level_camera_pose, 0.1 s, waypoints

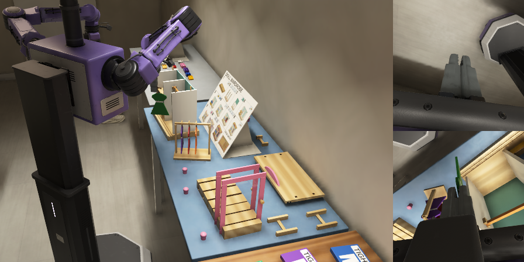R -192 692 1640, 1 100 -1, 14 1 99, 4. L -509 614 1884, 0 100 0, 42 0 -91, 4. Base. Camera 962, 0 49 87, 100 -1 0
R452673660501600499514501599004 L373653721500600500542500409004 B500500500

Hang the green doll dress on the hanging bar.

R449678670500600500491500600000 L373653721500600500543500410007
